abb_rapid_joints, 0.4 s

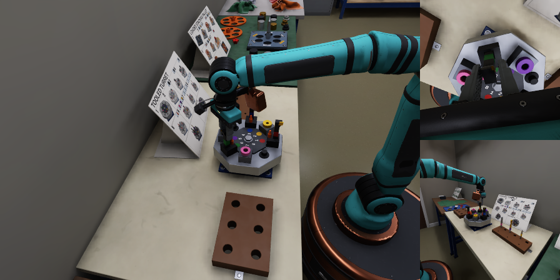R joints -7 1 97 0 82 144, 667 71 975, 0 0 -100, 68 -73 0, 27. Camera 557 710 1573, 19 -70 -69, -98 -19 -7
MoveAbsJ [-6.8,1.3,96.7,-0.1,81.9,144.0], vmax, fine, tool0;
g_MoveTo 26.7;

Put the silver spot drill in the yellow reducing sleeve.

MoveAbsJ [-6.6,1.1,93.7,-0.2,85.0,143.8], vmax, fine, tool0;
